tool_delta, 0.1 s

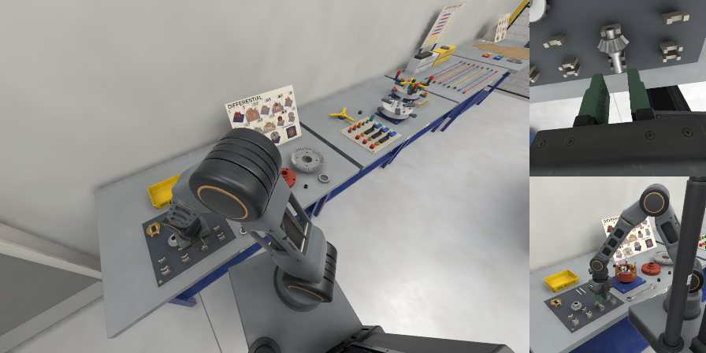R -232 636 221, 0 100 0, 82 0 57, 25. Base. Camera 1564, 0 77 63, 100 0 0

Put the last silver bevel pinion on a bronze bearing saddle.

R502501521500500500495 B500500500
